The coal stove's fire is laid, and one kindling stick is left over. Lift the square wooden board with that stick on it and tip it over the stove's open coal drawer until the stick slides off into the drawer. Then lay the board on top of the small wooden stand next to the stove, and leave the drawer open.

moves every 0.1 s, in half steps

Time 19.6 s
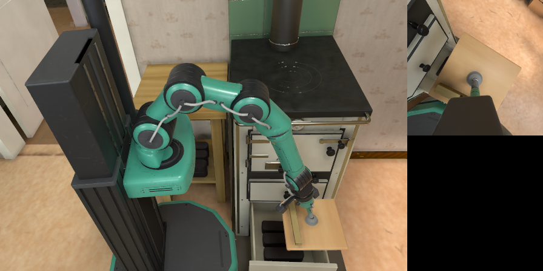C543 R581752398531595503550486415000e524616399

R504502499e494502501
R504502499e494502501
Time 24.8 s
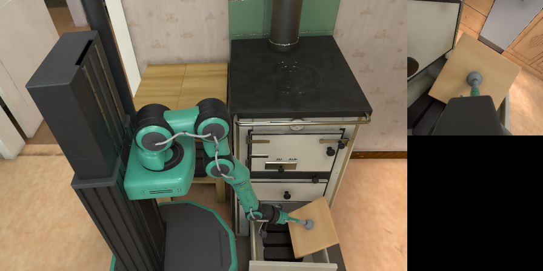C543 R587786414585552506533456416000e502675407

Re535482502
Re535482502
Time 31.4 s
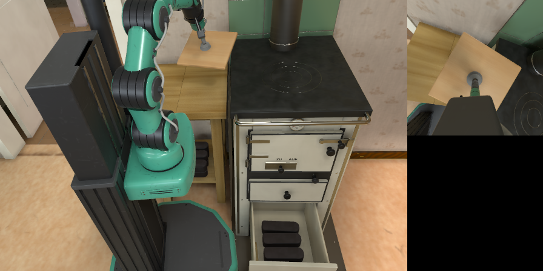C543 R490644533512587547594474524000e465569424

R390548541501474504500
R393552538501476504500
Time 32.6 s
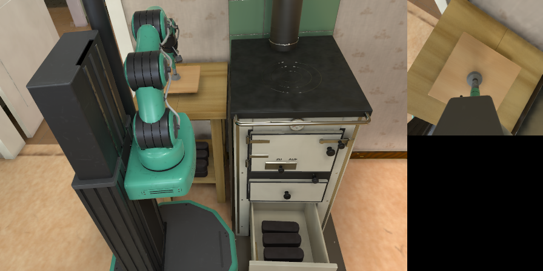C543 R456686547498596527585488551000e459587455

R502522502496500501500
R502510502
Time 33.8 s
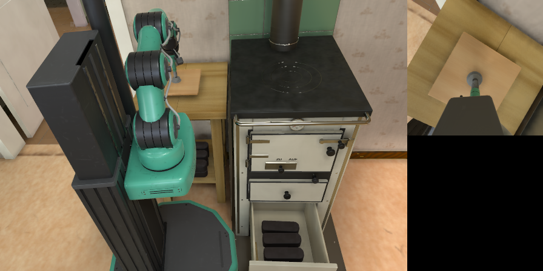C543 R456689547497597524585490551000e459590457

R503498504
Re499470516
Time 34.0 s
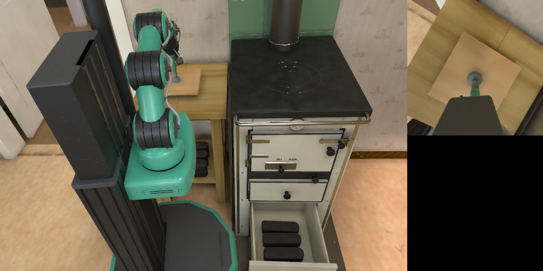C543 R456689547497597524585490551000e459590457

Re499472514
Re499470514
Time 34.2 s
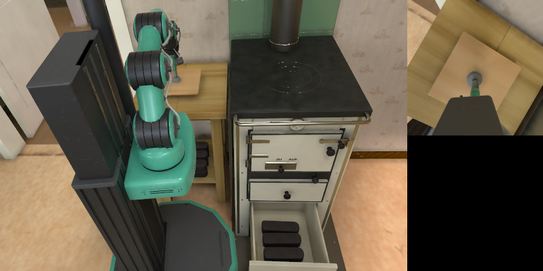C543 R456689547497597524585490551000e459590458

Re499470514
Re499470514
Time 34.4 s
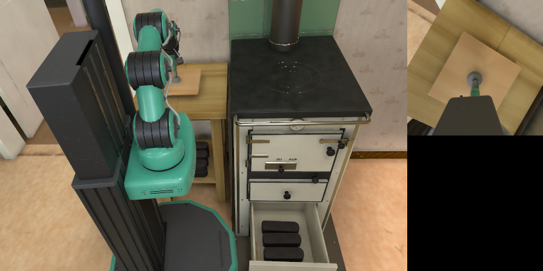C543 R456689547497597524585490551000e459590458

Re499470514
Re499470514
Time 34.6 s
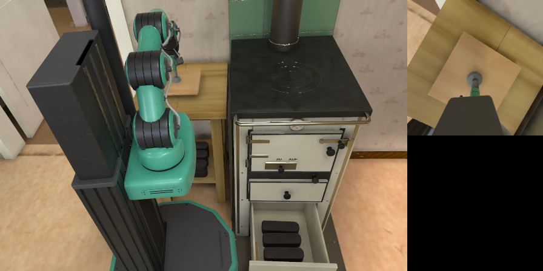C543 R456689547497597524585490551000e459590458

hold
hold
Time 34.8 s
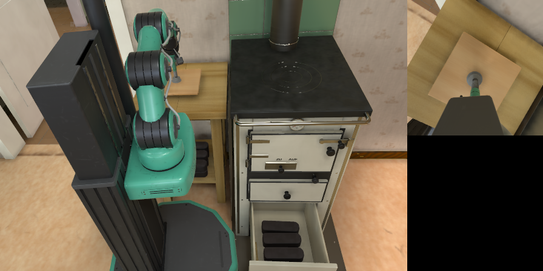C543 R456689547497597524585490551000e459590458

R500498502
R500502502
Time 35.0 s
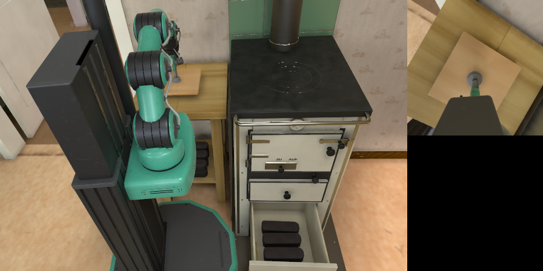C543 R456689547497597524585490551000e459590458

R500506502
R502508502
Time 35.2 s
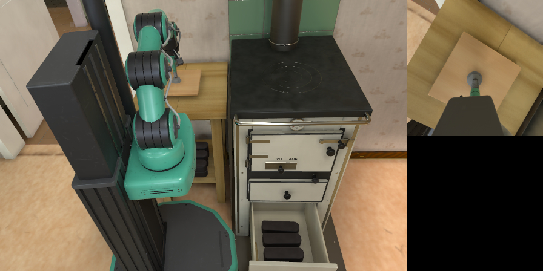C543 R456690547497597524585490551000e459590458

R502508502
R502508502
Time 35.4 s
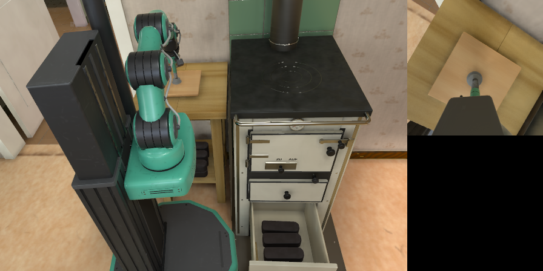C543 R456692547497597524585490551000e459591458

R502508502
R500506502
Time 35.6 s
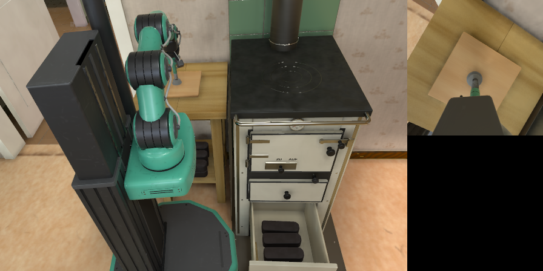C543 R456692547497597524585490551000e459591458

R500506502
R500508502
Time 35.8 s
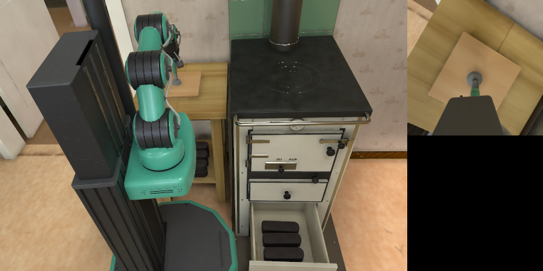C543 R456693547497597524585490551000e459592459

R502512502
R502498502502500500500
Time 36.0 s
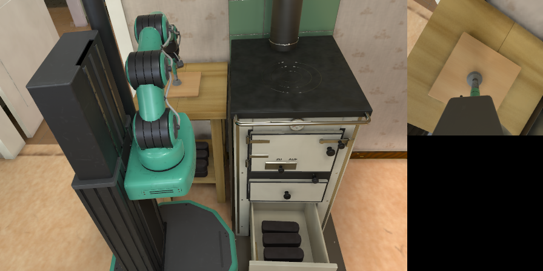C543 R456693547498597523585490551000e459592459

hold
hold
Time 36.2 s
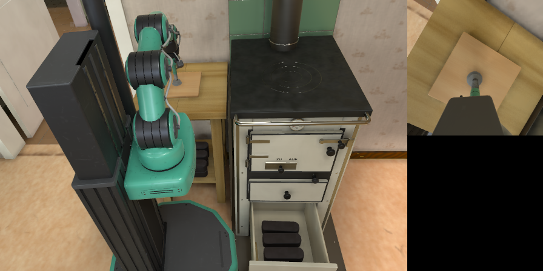C543 R456693547498597523585490551000e459592459

hold
hold
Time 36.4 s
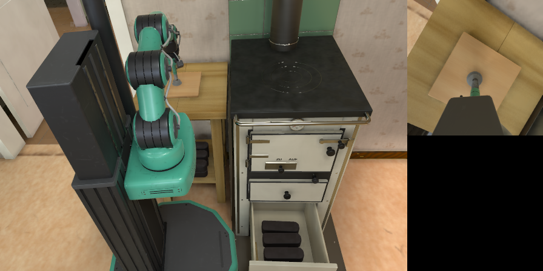C543 R456693547498597523585490551000e459592459

hold
R500500502500500502530
